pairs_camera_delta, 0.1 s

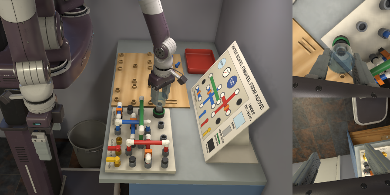R -253 113 767, -4 77 63, -1 -63 77, 94. L 53 2 1142, -5 77 64, -76 39 -52, 47. Base. Camera 828, 4 -77 -63

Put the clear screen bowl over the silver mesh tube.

R: position x=+0 y=+0 z=+0 | L: position x=+0 y=+3 z=+4 grip=-10 | base forward=+0 left=+0 turn_left=+0.0
